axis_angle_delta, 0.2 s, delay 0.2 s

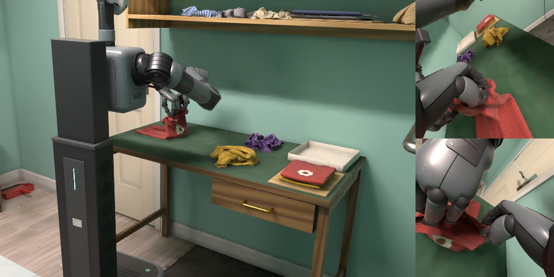R 624 -37 134, 1 0 -100, 26 97 0, 0, tips 17 45 120, 25 59 124, 6 60 124, -13 54 121. L 508 -23 133, 1 0 -100, -3 100 0, 0, tips 16 -44 121, 24 -57 125, 6 -57 124, -13 -51 121. Base. Camera -1280 -1092 637, 86 41 -29, 44 -90 3

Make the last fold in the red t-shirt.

right position: 0.6 4.6 -0.3; rotation: 0.36 -0.93 -0.06 0.1; gripper: 0.0; thumb: 0.3 2.0 -1.0; index: -0.1 -1.6 -0.6; middle: 0.0 -0.8 -0.4; ring: 0.0 0.0 0.0
left position: 0.7 4.5 -0.4; rotation: 0.45 0.89 0.12 0.2; thumb: 0.4 -2.2 -1.1; index: -0.1 1.7 -0.7; middle: 0.0 0.8 -0.4; ring: 0.0 0.0 0.0
base: 0.0 0.0 0.0
